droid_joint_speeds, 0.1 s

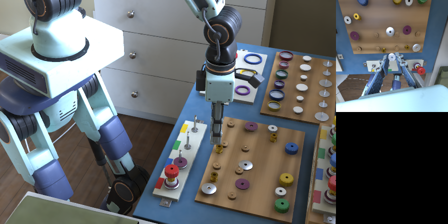R joints 0 31 11 113 -9 37 -18, 475 74 101, 1 0 -100, 58 -82 0, 24. Torso joints 373. Base. Camera 949 -699 873, -49 61 -62, 78 63 0

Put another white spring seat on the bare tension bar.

[0.30, -0.23, -0.11, 0.49, 0.13, -0.31, -0.02, 0.91, 0.000, 0.000, 0.000, 0.00]
